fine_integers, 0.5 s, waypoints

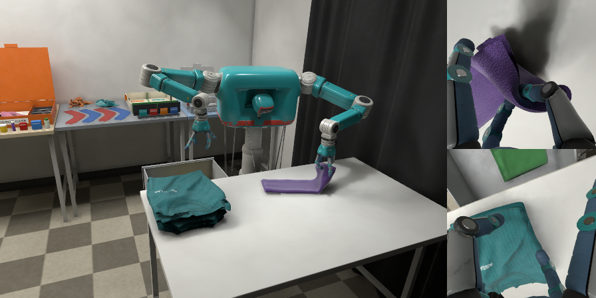R 308 -338 1020, 0 1 -100, 79 61 0, 60, tips 0 -36 123, 95 0 110, 0 37 123, -93 0 111. L 403 267 914, 0 5 -100, 9 99 5, 3, tips 0 3 120, 75 0 122, 0 -13 119, -76 0 122. Base. Camera 1773 -472 1615, -91 15 -39, 15 99 3
30768,-33792,101962,-13783,-28174,-51,5966,0,-3645,12322,9490,0,10977,0,3661,12323,-9294,0,11144,40303,26666,91437,-1401,-31362,-722,295,0,320,11988,7526,0,12210,0,-1315,11909,-7553,0,12151,0,0,0

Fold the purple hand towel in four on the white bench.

30739,-33784,101967,-13782,-28174,-52,5979,0,-3653,12320,9744,0,10727,0,3672,12317,-9597,0,10849,40178,26229,91691,-1411,-31328,-807,0,0,-1349,10702,7517,0,12217,0,1057,10295,-7562,0,12144,-12,-1,1
